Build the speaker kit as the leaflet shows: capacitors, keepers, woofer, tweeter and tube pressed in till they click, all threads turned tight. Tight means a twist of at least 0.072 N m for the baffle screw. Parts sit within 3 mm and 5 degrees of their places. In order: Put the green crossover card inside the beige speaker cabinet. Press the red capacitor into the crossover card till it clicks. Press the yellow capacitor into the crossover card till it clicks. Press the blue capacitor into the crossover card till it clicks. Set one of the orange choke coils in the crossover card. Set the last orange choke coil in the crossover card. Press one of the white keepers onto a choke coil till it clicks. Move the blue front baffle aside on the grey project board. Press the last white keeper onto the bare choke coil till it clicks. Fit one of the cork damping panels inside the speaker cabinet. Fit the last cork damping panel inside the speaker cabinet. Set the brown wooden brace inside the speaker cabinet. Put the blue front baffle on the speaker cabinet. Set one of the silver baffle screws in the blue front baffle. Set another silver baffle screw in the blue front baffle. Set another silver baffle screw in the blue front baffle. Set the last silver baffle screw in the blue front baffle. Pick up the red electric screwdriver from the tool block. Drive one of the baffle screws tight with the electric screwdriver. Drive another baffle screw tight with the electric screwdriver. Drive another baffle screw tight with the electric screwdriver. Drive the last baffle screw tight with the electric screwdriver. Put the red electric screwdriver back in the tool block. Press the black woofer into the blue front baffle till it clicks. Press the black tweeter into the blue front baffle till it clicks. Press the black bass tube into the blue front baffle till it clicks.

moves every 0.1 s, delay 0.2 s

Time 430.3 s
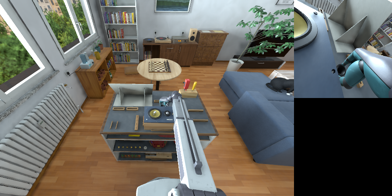C543 R538699432500600500430500572015t515523622i515570623m506536585r491531577l482532569e558645389

R501488500m500498496r500499496l501499496
R501475501i502482497m500499496r500499496l501499496
R501463501t502517495m501499496r500499496l501499496
R501456500m501499496r500499496l501500497
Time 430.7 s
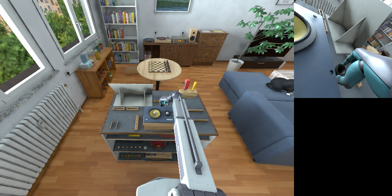C543 R539695432500600500430500572013t515524622i515571623m506533580r492530573l483530564e558643389

R501451499m500499496r500499496
R502450497m500499496r500499496l500501498
R508453488
R514460477m500500497r500500496l500501498
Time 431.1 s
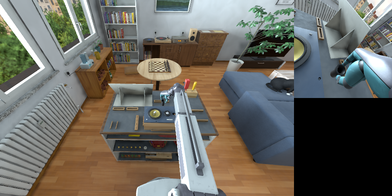C543 R539676431501600500430500572012t515524622i515570623m507532575r492528569l484530560e558628389

R519473466
R523486458
R526495454m500500498r500500497
R526500454499501500500
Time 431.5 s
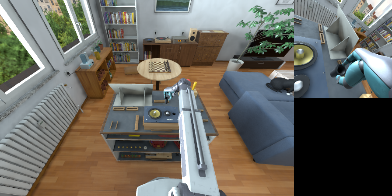C543 R545661420500600501431500572012t515524622i515570623m507532572r492528566l483531557e562613380

R524504457
R521508462
R514514475
R507518489
